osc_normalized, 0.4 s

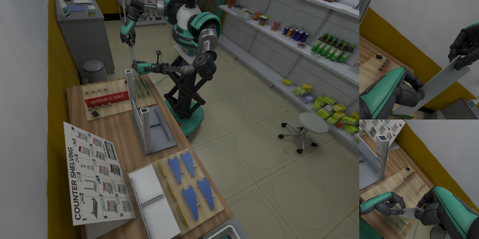R 435 9 1089, -20 -7 -98, 97 14 -21, 0, tips 13 40 124, 17 53 122, 6 40 63, -12 52 120, -27 83 109. L 430 16 970, 21 -96 -17, -98 -22 1, 0, tips 15 -38 124, 24 -52 126, 6 -53 124, -10 -40 62, -21 -40 56. Base. Camera 699 1036 1582, -37 -55 -75, -88 47 9

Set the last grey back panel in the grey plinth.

[0.000, 0.000, 0.000, 0.000, 0.000, 0.000, 0.79, 0.031, -0.221, 0.049, -0.021, 0.130, 0.039, 0.000, 0.000, 0.000, 0.007, 0.065, 0.001, 0.000, 0.000, 0.000, 0.000, 0.000, 0.000, 0.000, 0.000, 0.000, 1.00, 0.000, 0.000, 0.000, 0.000, 0.000, 0.000, 0.000, 0.000, 0.000, 0.001, -0.002, -0.020, -0.007, -0.009, -0.016, 0.000, 0.000, 0.000]
